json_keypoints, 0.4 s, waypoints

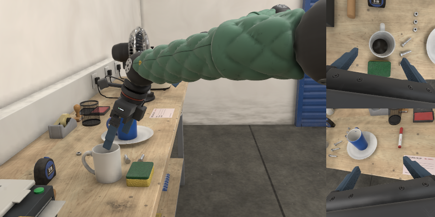R 791 -316 187, 67 23 -71, 32 -95 0, 110. L 896 177 135, 42 -7 -91, -17 -99 0, 110. Camera 649 990 454, 13 -95 -28, -99 -13 -5
{"right": {"points": [711.2, -343.8, 271.8, 770.0, -254.8, 186.8, 812.1, -377.3, 186.3]}, "left": {"points": [845.6, 184.7, 243.4, 884.6, 112.6, 134.3, 906.6, 240.7, 134.9]}}

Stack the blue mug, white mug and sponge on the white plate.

{"right": {"points": [711.9, -343.2, 271.9, 770.8, -254.3, 186.8, 812.8, -376.9, 186.5]}, "left": {"points": [886.1, 177.7, 194.2, 924.9, 104.7, 85.7, 947.0, 232.8, 85.2]}}
